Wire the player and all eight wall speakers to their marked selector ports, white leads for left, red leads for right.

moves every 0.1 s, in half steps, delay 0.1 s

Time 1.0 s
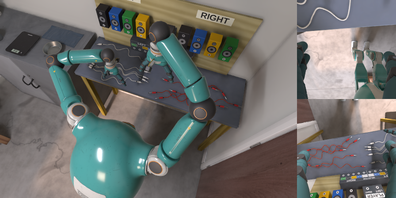C563 R509671367500600499411501546126t500425646i512574647m488574647e548648314 L446747409500600500589500454126t500575645i512426647m488426647e372702405

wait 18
R502504499 L502500499497498499500
R515522494 L511496498489490497500
R533544485498500501500e554528493 L524490497479478496500
R553570476 L541486494466464494500
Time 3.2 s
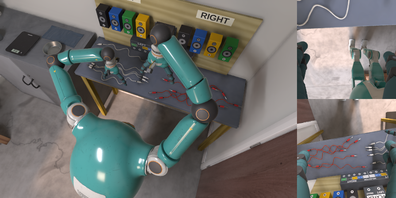C563 R511674366500600499411501546126t500425646i512574647m488574647e550649313 L448747409502600494591496459126t500575645i512426647m488426647e373702405

R568590469497500502500 L553482494455454492500
R572598464 L554480493452448489500
R572598464497500502500 L551480493452448489500
R569596464497500502500e567552444 L550482491452448489500
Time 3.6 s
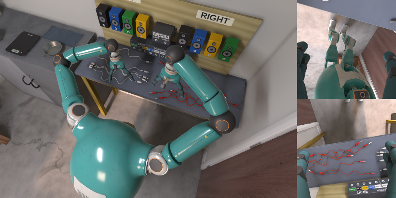C563 R526694358499600497411500546126t500425646i512574647m488574647e568659306 L459742406515592465598482497126t500575645i512426647m488426647e379705409

R570598465497500502500e558550440 L552482490452448489500
R570598465497500502500e553554441 L552482490450448490500
R572598464497500502500e548556439 L552482490452450489500
R572598464e539554437 L551484488452450489500
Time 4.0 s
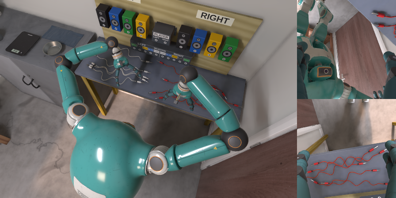C563 R541715350497600495411500546126t500425646i512574647m488574647e582671293 L471738403540572444589483542126t500575645i512426647m488426647e380709410

R568594466496500500500 L550482487452448489500
R555576472 L550482487452448489500
R540554481 L551482488452448489500
R520528490500500500500 L553480487452448489500
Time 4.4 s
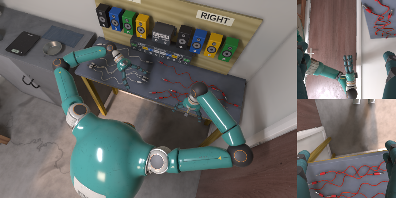C563 R554734343496600492411500546126t500425646i512574647m488574647e589682281 L484733400567547442565500576126t500575645i512426647m488426647e375713408

L552482485452448489500e473504486
R500500500 L552482485452448489500
L552482485453450488500
L541484487462458490500
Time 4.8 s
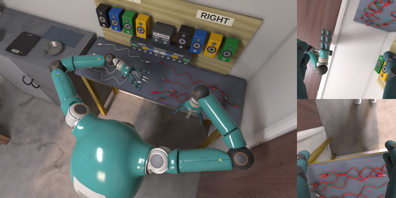C563 R556736342496600492411500546126t500425646i512574647m488574647e589684279 L496728397589523460533529590126t500575645i512426647m488426647e370714406

L530488492473470493500
L516492495486484497500
hold
hold
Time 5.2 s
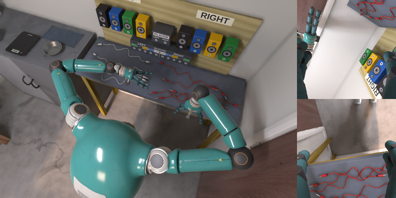C563 R556736342496600492411500546126t500425646i512574647m488574647e589684279 L501726396596513475517544588126t500575645i512426647m488426647e370715406

hold
L505492525500488496500
L509482550501474490500
L509470578502458485500
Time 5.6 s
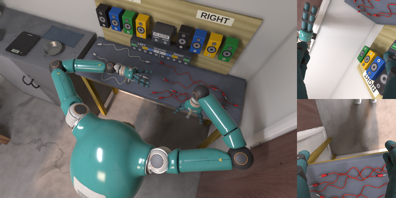C563 R556736342496600492411500546126t500425646i512574647m488574647e589684279 L502725400597511481513543589126t500575645i512426647m488426647e370715406

L504462600503448482500
L493460609502444480500
L481462609499442482500
L468468607492442491500
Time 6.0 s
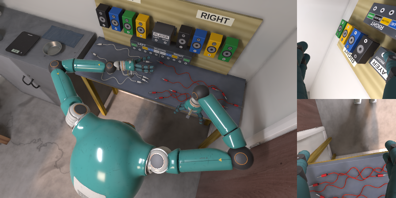C563 R556736342496600492411500546126t500425646i512574647m488574647e589684279 L502716422598498519484543589126t500575645i512426647m488426647e370714405

L457478604484442500500
L446498597477442512500
L434518585470444525500
L424538564467450534500
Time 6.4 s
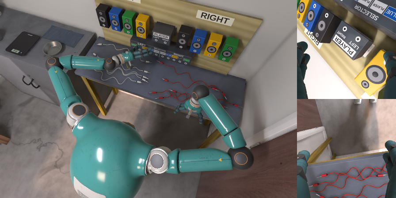C563 R556736342496600492411500546126t500425646i512574647m488574647e589684279 L492714446581507558447551567126t500575645i512426647m488426647e370706404

L420552541462456541500
L418560511458466546500
L419564485455476550500
L422562458452486552500
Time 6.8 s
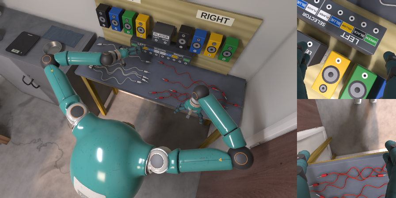C563 R556736342496600492411500546126t500425646i512574647m488574647e589684279 L473726453552547571416543533126t500575645i512426647m488426647e369697401

L424554438449494551500
L428542422450504548500
L434532412449510544500e497482490
L437518402447516541500e497482490
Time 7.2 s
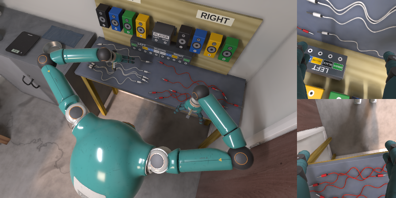C563 R556736342496600492411500546126t500425646i512574647m488574647e589684279 L456738438526584548404517521126t500575645i512426647m488426647e367692399

L440506399448522538500
L443494399449528532500
L446484402452528529500
L459482420459524522500
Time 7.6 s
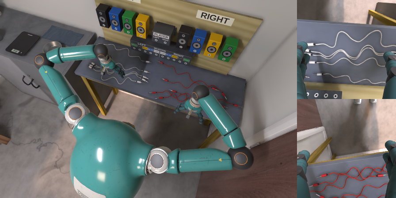C563 R556736342496600492411500546126t500425646i512574647m488574647e589684279 L442739415505599510407501536126t500575645i512426647m488426647e366690397

L471484443471518515500
L485492471484510507500
L497498490
hold
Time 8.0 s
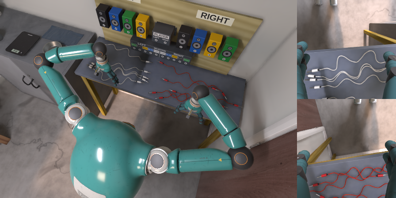C563 R556736342496600492411500546126t500425646i512574647m488574647e589684279 L436736404496600492411500546126t500575645i512426647m488426647e365689396

L501500502
hold
hold
B504500501
B514500505
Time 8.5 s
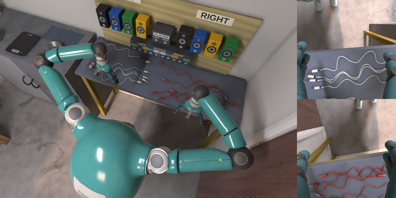C563 R556736342496600492411500546126t500425646i512574647m488574647e589684279 L436736404496600492411500546126t500575645i512426647m488426647e365689396

B528501510
B542501515
B552501519
B557502521
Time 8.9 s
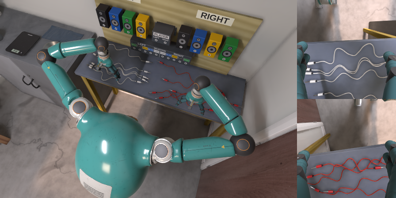C563 R560736358496600493410500543126t500425646i512574647m488574647e594684292 L438736416496600492410500543126t500575645i512426647m488426647e367689404

B558502522
B555502520
B548501518
B538501514
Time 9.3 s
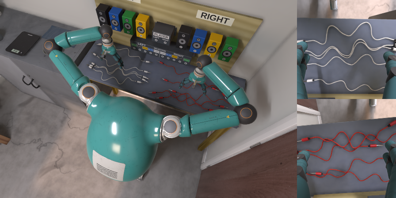C563 R566736388497600492407500537126t500425646i512574647m488574647e605684324 L441736438497600492407500537126t500575645i512426647m488426647e371689421

B524500509
B509500503
hold
hold
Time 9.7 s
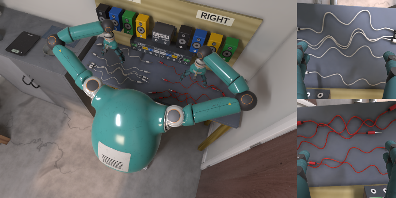C563 R568736399497600491406500535126t500425646i512574647m488574647e609684339 L442736446497600492406500535126t500575645i512426647m488426647e373689429

hold
hold
hold
hold
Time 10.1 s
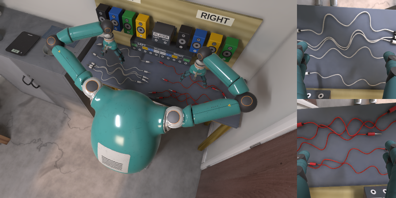C563 R568736398497600492406500535126t500425646i512574647m488574647e609684338 L442736445497600492406500535126t500575645i512426647m488426647e372689428

hold
R504502500t500508500i500492500m500492500 L504502500t500492500i500508500m500508500
R510504501t500512500i500488500m500488500 L511502498t500488500i500512500m500512500
R517506501500504500500t500511500i500489500m500489500 L519504496t500489500i500511500m500511500
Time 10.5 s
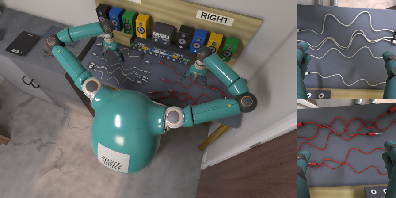C563 R569737398497600492406500535124t500429646i512569647m488569647e609684338 L442737445497600492406500535124t500571646i512430647m488430647e373689429

R523510500502510499500t500509499i500490499m500490499 L526506494500496500500t500491499i500511499m500511499
R531514500502518499500t500507500i500489500m500489500 L537510492502492499500t500493500i500511500m500511500
R536514502503524498500t500506500i500489500m500489500 L548512490503486498500t500494500i500511500m500511500
R540516502503532498500t500506500i500488500m500488500 L556514488504480500500t500494500i500512500m500512500
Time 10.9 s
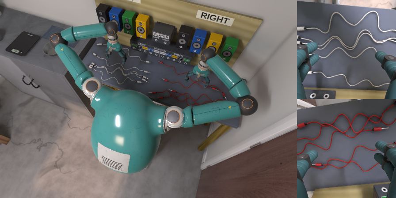C563 R574739398497600493410500544098t500441646i512556647m488556647e610686336 L449738443498600493405500531097t500559646i512445647m488445647e377689432

R540518502505536497500t500507500i500489498m500489498 L561514485504474500500t500493500i500512498m500512498
R540518502505538497500t500507500i500489494m500489494 L565516485506470499500t500493499i500512493m500512493
R540516502505540497500t500508500i500488488m500488488 L570518484506468499500t500492499i500512487m500512487e557488529
R540516502504540495500t500508499i500488486m500488486 L570518484506466499500t500491499i500512486m500512486e560486527
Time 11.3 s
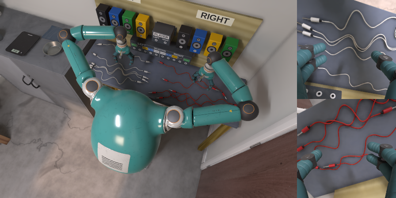C563 R583743398498600497426500567076t500449646i512541643m488541643e611689330 L463742440499600496401499511074t500551645i512460643m488460643e387688439

R540518502504540495500t500509495i500489489m500489489 L571518486506466499500t500491495i500511490m500511490e566488526
R539518503504540495500t500509491i500490494m500490494 L571518486506466499500t500491492i500511495m500511495
R539520503504538495500t500510488i500490498m500490498 L571520486507466500500t500490488i500510498m500510498
R539518503504538495500t500512488i500495500m500495500 L571518486507466500500t500488488i500506499m500506499
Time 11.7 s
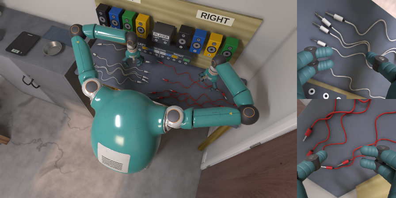C563 R592747399501600500449500586051t500460640i512528631m488528631e611691326 L478746437499600501401499485049t500540640i512473631m488473631e402685445

R539520503501540495500t500510492i500495500m500495500 L568520485507468500500t500490492i500504500m500504500
R540520504501540495500t500508496 L568520485507468500500t500492496
R540520504501538495500t500506499 L571522486505466501500t500494499e582494505
R539520503501538495500t500505500 L571522486505466501500t500495500e587492497
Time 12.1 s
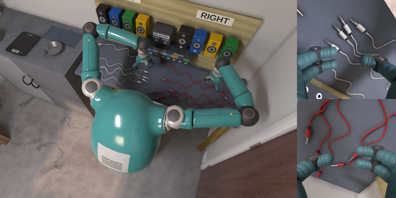C563 R601751399505600501477501597033t500472630i512522631m488522631e612692325 L493750433497600505408500461032t500528629i512478631m488478631e420684448

R537520504501538495500t500504500 L569522487505468501500t500496500e586496493
R537522504501538495500t500505498i500498499m500498499 L569524487505468501500t500495499i500502499m500502499
R538522505500540496500t500503500i500499500m500499500 L570522489505466501500t500499500i500501500m500501500
R536524506499540494500t500501499i500498499m500498499 L568524490505466504500t500498499i500503499m500503499
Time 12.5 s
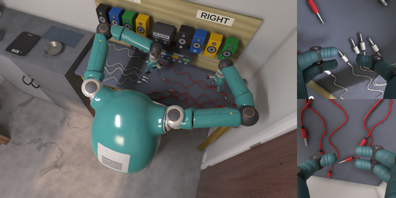C563 R609756400510600499507500600027t500477629i512521630m488521630e612693325 L509755430494599508421500439026t500523629i512479630m488479630e439684446

R536522506499538494500t500500501i500501500m500501500 L568526490505468504500t500500501i500499500m500499500
R536524506499538494500 L566528489505468504500
R536524506499540494500e501500521 L562528491505470504500e571514472
R535526507499540494500e499496522 L554526493504474502500
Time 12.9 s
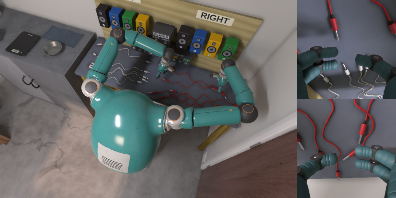C563 R618761401513599494536501593026t500478630i512521630m488521630e612694329 L524761428488599509439499421026t500522630i512479630m488479630e458687442

R531526509498538497500 L549526496504476502500
R528528509498534497500 L540526497504480502500
R524528509498530497500 L532524499501486502500
R518524508498522497500 L523520503500490500500
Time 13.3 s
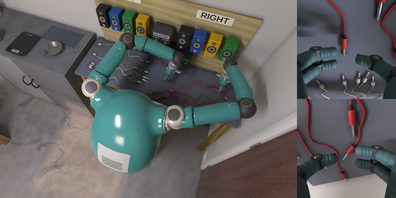C563 R625767403514598489561501580027t500478630i512521630m488521630e612694335 L534767427484598509453500412026t500522630i512479630m488479630e471692436

R513518506499514498500 L515518502502494499500
R508514505499508498500 L510512501
R502508503 L505508501500500500500
R501504502
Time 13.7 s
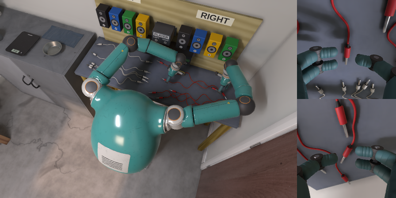C563 R627771404514598486568501573027t500478630i512521630m488521630e612695339 L537770427483598509457501410026t500522630i512479630m488479630e475695434

hold
hold
hold
R502502499500508500500 L496508500
R503506498500516500500 L491518501500502500500
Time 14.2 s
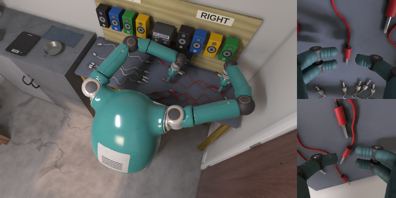C563 R627771404514598486569501573027t500478630i512521630m488521630e613695340 L537770428483598509457500410026t500522630i512479630m488479630e475695434

R506510499501524502500 L487530501500504500500
R508514498501530502500 L487534501500504500500
R508514498500532500500 L491532501
R510514497500534500500 L497526499499502498500
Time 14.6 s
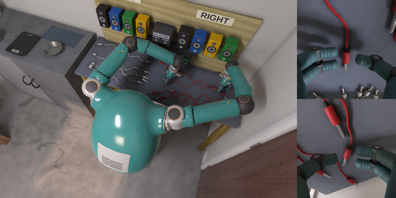C563 R629774403511598484582501558027t500478630i512521630m488521630e613696341 L534777428483598509455500411026t500522630i512479630m488479630e473698436

R509516495500532500500 L500520500e503508501
R507516496500528500500 L500514500500500500500e505502497
R504520500500520500500 Li500499502
R503526501500510500500
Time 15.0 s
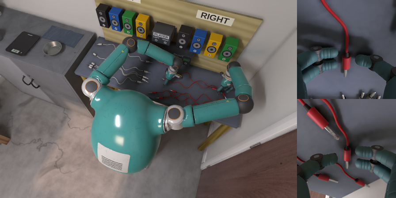C563 R630777402507598482593500538027t500478630i512521630m488521630e613697342 L534780428484598509454501411026t500522629i512479629m488479630e473699437

R503522501
R502516499 Li500499503
R500508500
Ri500500501 Li500499504
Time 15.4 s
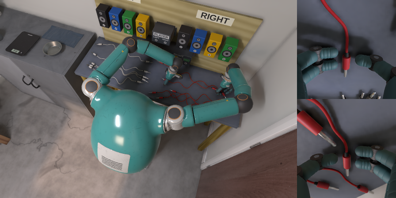C563 R630781402507598482594500535027t500478630i512521630m488521630e613699344 L534780428485598509454501411026t500522629i512479629m488479630e473699437

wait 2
Rt500505499i500496501m500496500 L499510498t500495500i500503502m500505500
Rt500505500
Ri500496501m500496501 Li500504502
Rt500503500i500496501m500496500 Lt500497500m500505500
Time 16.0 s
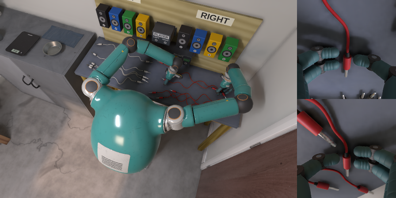C563 R630781402507598482594500535020t500482630i512518630m488518630e613699344 L534780428485598509454501411019t500518629i512482629m488482630e473699437

Rt500503500i500496501m500495500 Lt500498500i500503502m500505500
Ri500496501m500495500 Lt500498500i500503502
R500502500500500500500t500503500i500496501m500495500 Lt500497500i500503502m500505500
Rt500503500i500496501m500495500 Lt500497500m500505500
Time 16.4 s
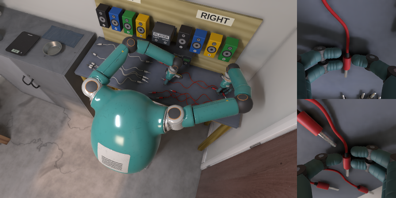C563 R630781402507598482594500535012t500485630i512514630m488514631e613699344 L534780428485598509454501411013t500516629i512485628m488487630e473699437

Rt500504500i500496501m500495500 Lt500497500i500503502
Rt500499500i500496501m500501500 Lt500502500m500499500
Ri500496501m500501500 Li500503502
Rt500498499i500495500 Li500503502
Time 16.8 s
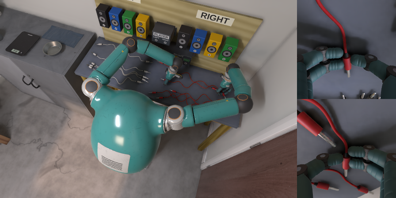C563 R630781402507598482594500535008t500486630i512510630m488512631e613698343 L534780428485598509454501411010t500515629i512487629m488489631e473699437

Ri500495500
Ri500495500 Li500503502
hold
Rt500504498i500499499m500497498 Li500503502
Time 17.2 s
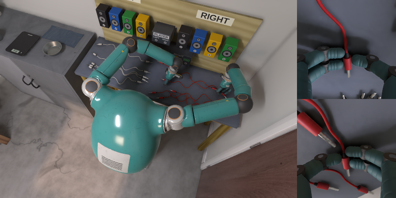C563 R630781403507598482594500535008t500484630i512506630m488512631e613699343 L534780428485598509454501411010t500516629i512490629m488488631e473699437

Rt500510495i500495497m500493496
Rt500515492i500492494m500489494 Lt500497499i500500501m500502499
Rt500515492i500490494m500489494 Lt500491496i500503499m500507496
Rm500489494 Lt500487493i500507497m500510494
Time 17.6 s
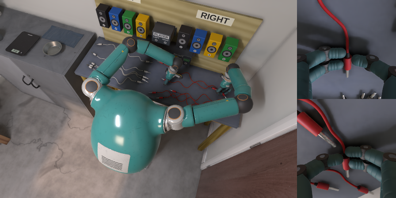C563 R630781402507598482594500535005t500487629i512506630m488511630e613699343 L534780428485598509454501411009t500516629i512491628m488488630e473699437

R500498500 L498506497t500487493i500508497m500511495
R500494500i500489494m500488494 L498500497m500510495
R500486500500498500500t500512493i500490494m500489494 L498492497499502503500i500509497
R499474498500496500500t500510495i500492496m500491496 L499482498501504502500t500488493m500511494
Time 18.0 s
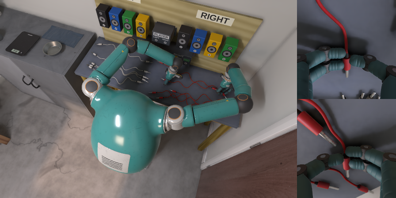C563 R630780402507598482593500536004t500487629i512506630m488511631e613698343 L534780428484598509454501411005t500512628i512491628m488490630e473699437

R496460498500486500500m500491495 L499472498500510500500t500491495i500507497m500509496
R491450496500474500500i500491495 L501468497500516500500i500506498
R484444496500462500500t500510494 L500468496500524500500
R477440497500448500500 L499470494500532500500t500491495i500507497
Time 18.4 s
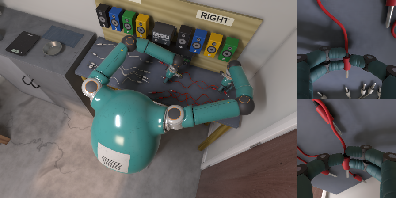C563 R629771402509598483587500549004t500487629i512507631m488511631e613696340 L534774427485598511446501416005t500512629i512491629m488490630e473697436

R472438496500440500500 L497472495498536501500
R467440496500436500500e495482473 L499472494498538501500
R464442498499434498500 L500472496500538500500e493476497
R461444500499434498500 L499472494500538500500e492476498
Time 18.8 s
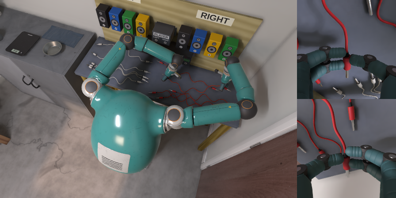C563 R623758401516598490556500583004t500487629i512507631m488511631e612693333 L534767426488598514425500434005t500513629i512491630m488490630e470693437

R458446499498436501500 L499470494500538500500
R456448500498436501500 L499474494500538500500
R455450503500434500500t500511493i500490494m500490494 L501472497500538500500
R454452504500434500500t500511494m500490495 L501472497500538500500
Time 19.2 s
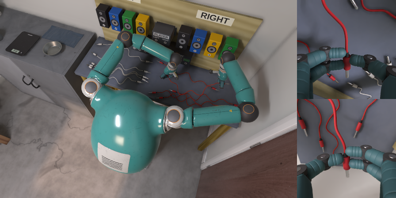C563 R613745402519598498510500600004t500487629i512507631m488511631e611691329 L534761425493598517409500459005t500513629i512491630m488490630e468689437

R452452505498436501500t500511493m500490494 L503472501500536500500
R450452506498436501500t500513492i500489493m500489493 L505474504500536500500
R451454511500434500500t500514491i500487493m500487493 L505478509500538500500
R452456512500434500500t500511494i500490495m500490495 L506482515500538500500
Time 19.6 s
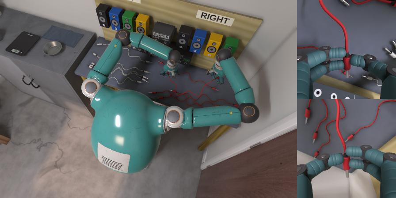C563 R602735404517598507461500592004t500487629i512507631m488511631e611689328 L534755425498598519401501486005t500513629i512491630m488490630e465687438

R452456517500436500500t500511493i500490494m500490494 L510488520500538500500e489496504
R452458521499436498500t500510494i500491495m500490495 L510494524500538500500
R456464528499438498500e491478528 L509498527500536500500
R461468537498442501500e491476531 L509502527500536500500
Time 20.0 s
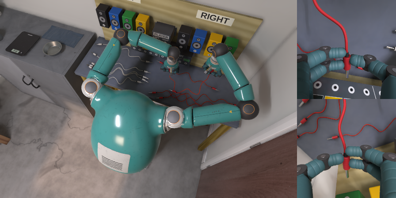C563 R592725408512598514422501562004t500487630i512506631m488511631e610687331 L536753430503598519401501515005t500513629i512491630m488490630e463687439

R472476540498452501500 L510502524500530500500
R483486538500464500500 L509504523500522500500
R492492530500478500500 L506504518500516500500
R499496522501490502500 L503502510
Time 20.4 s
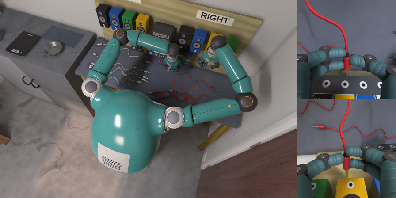C563 R586721417507598517406501534004t500487630i512506631m488510631e608683338 L539753435507598517406500535005t500513629i512491630m488490630e462689441

R500500512 L503500505500502500500
R500502504502500499500 L501500502
hold
hold
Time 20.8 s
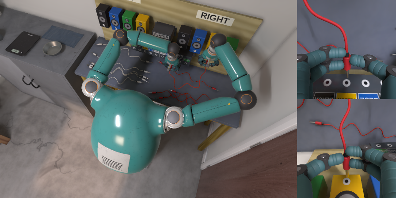C563 R586721419506598518405500532004t500487630i512506631m488510631e608682340 L539753436507598517407500537005t500513629i512491630m488490630e461690441

hold
R503500505496502500500 L501500506498504501500
R505500513492504502500 L504500514496506500500
R508500521490504503500 L505502520494506501500
R509500523490504503500 L507500524494504501500
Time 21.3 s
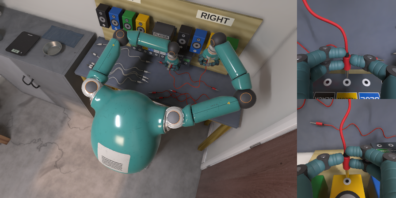C563 R587721420506599515406501533004t500487630i512506631m488510631e607682343 L539753437508599516408501539005t500513629i512491630m488490630e461691442

R507500519 L508500521497504502500
R505500516 L505500516
R504500511 L504500511
R502500508 L502500508
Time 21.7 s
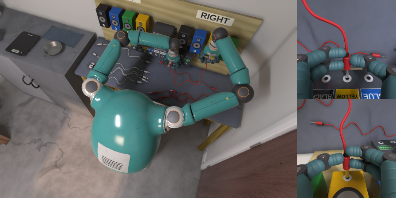C563 R589721424504599510406501535004t500487630i512506631m488510631e606681348 L541753442507599512409501542005t500513629i512491630m488490630e462693442

L500500504
hold
hold
R503500505 L503500505
